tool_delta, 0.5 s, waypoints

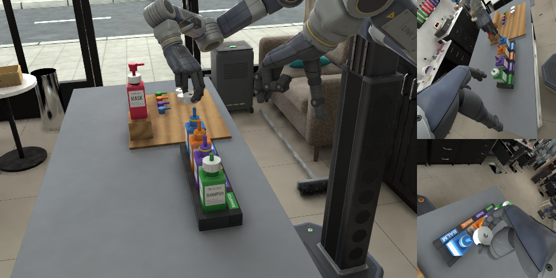R -62 406 1043, 1 100 1, 57 0 -82, 35, tips 14 21 124, 23 70 125, 6 71 125, -10 43 56, -22 42 51. L 135 276 654, 0 100 0, 70 0 -72, 96, tips 15 12 123, 23 -106 124, 6 -106 125, -10 -40 66, -21 -39 60. Base. Camera 627, -2 46 89, 100 3 0

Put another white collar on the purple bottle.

R420648501500499472485t501513498i499494499m500494498r500500500l501499501 L500500500t500500500i499500500m500500500r500500500l501500500 B500500500
